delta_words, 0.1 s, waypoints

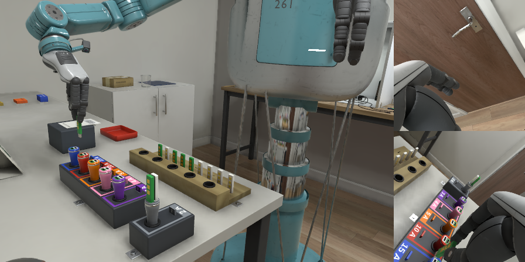R -253 158 630, 1 100 -1, 65 -1 -76, 1, tips 15 36 124, 16 58 125, 7 45 63. L 207 3 437, 0 100 0, 39 0 92, 96, tips 15 12 123, 21 -106 124, 4 -106 125. Base. Camera 313, 1 28 96, 100 -4 0

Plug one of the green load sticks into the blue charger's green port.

R left 15 down 13 near 14 tipaway 0 close 1t501511497i502488496m500500500 L right 0 B500500500
